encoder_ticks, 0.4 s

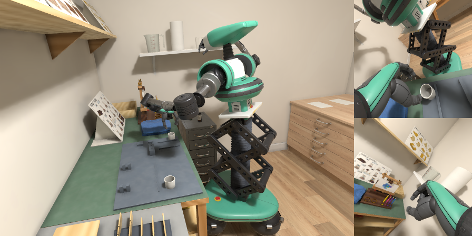R joints -10 86 78 136 104 -71 28, 363 -223 1244, 45 22 -86, 78 37 50, 9, tips 15 29 125, 15 64 126, 7 43 74, -10 40 66, -22 39 60. L joints -20 76 21 116 -61 91 86, 301 311 854, -6 -11 -99, 41 91 -12, 55, tips 15 -12 124, 24 -82 125, 6 -82 125, -10 -40 66, -22 -39 60. Torso joints 211. Base. Camera -416 1211 1315, 56 -75 -34, -82 -57 -8
1934,3028,2940,3590,3229,1243,2366,9,15,29,125,15,64,126,7,43,74,-10,40,66,-22,39,60,1819,2911,2288,3369,1350,3083,3022,55,15,-12,124,24,-82,125,6,-82,125,-10,-40,66,-22,-39,60,211,0,0,2048

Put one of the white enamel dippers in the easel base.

1934,3029,2940,3590,3228,1242,2367,9,15,29,125,15,64,126,7,43,74,-11,40,66,-21,38,60,1792,2905,2300,3404,1258,3094,2977,55,15,-12,125,24,-82,125,6,-81,125,-11,-40,66,-21,-39,59,211,0,0,2048
